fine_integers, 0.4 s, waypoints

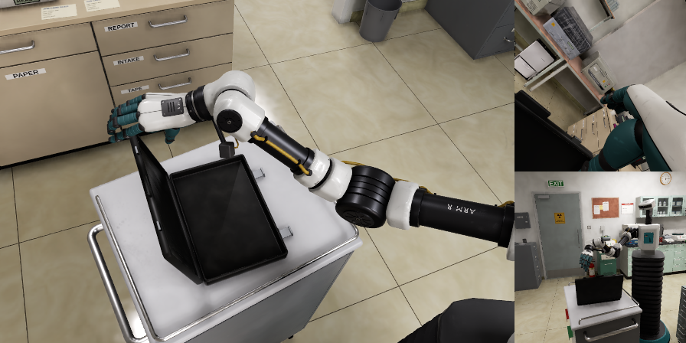R 737 -410 1204, 52 -14 -84, 82 37 44, 96, tips 15 -12 123, 21 106 124, 4 106 125, -13 107 122, -28 104 102. Camera 525 122 1887, -3 -57 -82, -100 -6 8
73713,-41023,120396,15028,21206,2568,9600,1498,-1206,12306,2111,10567,12423,395,10635,12531,-1255,10672,12161,-2816,10438,10221

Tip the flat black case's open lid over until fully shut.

74033,-40280,117385,14952,21756,1137,9600,1492,-1200,12307,2112,10562,12425,393,10631,12533,-1256,10665,12164,-2816,10434,10224
